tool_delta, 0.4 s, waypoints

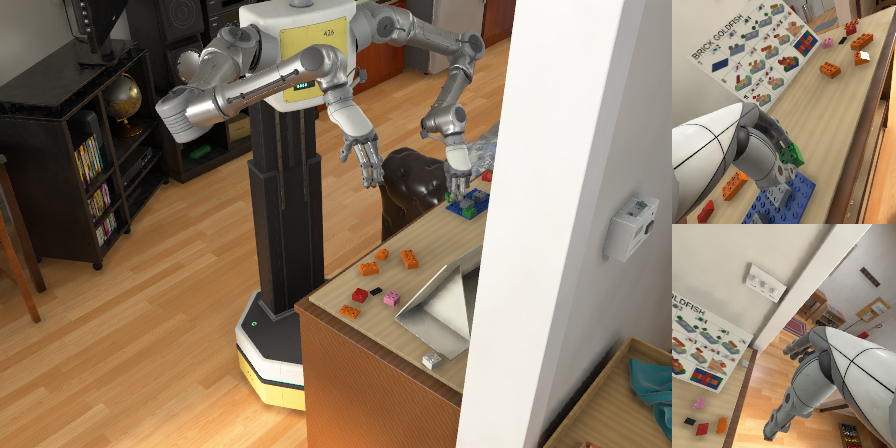R 43 731 1274, 0 100 0, 53 0 -85, 104, tips 9 -10 133, 25 112 135, 7 113 135, -11 113 131. L 342 1099 1748, 0 100 0, -21 0 98, 25, tips 15 -30 134, 26 -72 135, 7 -72 135, -11 -44 65. Base. Camera 1187, -1 57 82, 100 2 0

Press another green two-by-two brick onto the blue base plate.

R500499500500500500500 L424562475500500459485t503467487i497517494m499517493r500499496 B500500500
